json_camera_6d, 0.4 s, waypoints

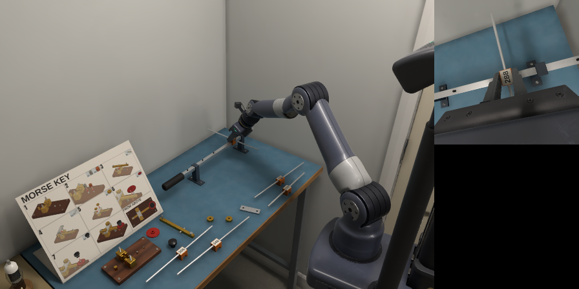R 67 -30 1716, -42 50 76, 65 -42 64, 23. Base. Camera 994, -2 -84 -54
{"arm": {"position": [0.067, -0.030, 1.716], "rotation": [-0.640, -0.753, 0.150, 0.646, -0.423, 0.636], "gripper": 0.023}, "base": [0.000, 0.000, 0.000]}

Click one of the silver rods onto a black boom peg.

{"arm": {"position": [0.067, -0.033, 1.714], "rotation": [-0.642, -0.752, 0.151, 0.645, -0.423, 0.636], "gripper": 0.034}, "base": [0.000, 0.000, 0.000]}
